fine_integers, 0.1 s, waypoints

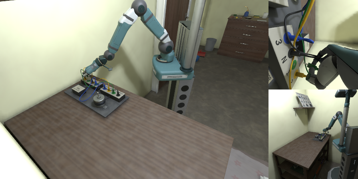R 667 127 102, 65 -36 -67, 56 83 9, 2, tips 19 34 106, 19 56 107, 6 45 63. Base. Camera 327 1087 667, -2 -80 -60, -100 3 -2
66681,12718,10200,7193,21978,-1985,163,1851,3417,10599,1931,5629,10748,614,4531,6284,0,0,0

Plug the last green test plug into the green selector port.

67003,12174,8994,7311,21922,-2041,0,1772,3770,10402,1933,5235,10558,616,4440,6364,116,0,0
